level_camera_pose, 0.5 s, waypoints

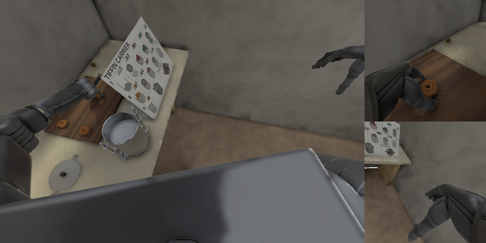R 411 281 283, 0 100 0, -17 0 98, 81, tips 13 -11 103, 18 89 104, 3 90 105, -11 90 102, -24 88 86. L -460 588 473, 12 93 34, 94 0 -34, 32, tips 13 -9 105, 13 -70 106, 5 -37 62, -8 -34 56, -18 -33 50. Base. Camera 617, 0 89 46, 100 0 0
R603570321500600500483500598081t500500500i500500500m500500500r500500500l500500500 L385647368512593534594500466032t500500500i500500500m500500500r500500500l500500500 B500500500

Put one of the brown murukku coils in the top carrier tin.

L385647368513593534594500465016t501492499i500508500m500500495r500500496l501500496
